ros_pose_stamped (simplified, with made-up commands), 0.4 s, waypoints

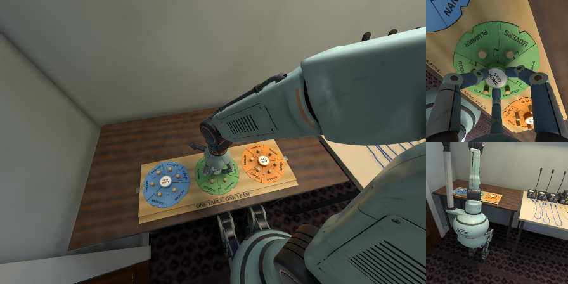R 281 133 833, 0 0 -100, 45 -89 0, 37, tips 0 -24 145, 24 12 146, -25 13 145. Base. Head -12 56. Camera 59 195 1358, 55 -12 -83, -21 -98 0
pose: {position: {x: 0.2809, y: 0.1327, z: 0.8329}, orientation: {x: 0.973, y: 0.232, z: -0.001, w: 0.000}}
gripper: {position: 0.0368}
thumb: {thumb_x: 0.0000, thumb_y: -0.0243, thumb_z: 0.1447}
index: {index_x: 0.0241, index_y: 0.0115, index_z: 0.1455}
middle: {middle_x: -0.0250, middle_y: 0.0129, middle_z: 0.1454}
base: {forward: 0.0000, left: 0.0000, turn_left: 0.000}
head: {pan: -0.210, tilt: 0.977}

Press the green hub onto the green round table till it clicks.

pose: {position: {x: 0.2770, y: 0.1386, z: 0.8629}, orientation: {x: 0.973, y: 0.232, z: -0.001, w: 0.000}}
gripper: {position: 0.0370}
thumb: {thumb_x: 0.0000, thumb_y: -0.0258, thumb_z: 0.1455}
index: {index_x: 0.0241, index_y: 0.0130, index_z: 0.1464}
middle: {middle_x: -0.0239, middle_y: 0.0130, middle_z: 0.1453}
base: {forward: -0.0003, left: 0.0000, turn_left: 0.000}
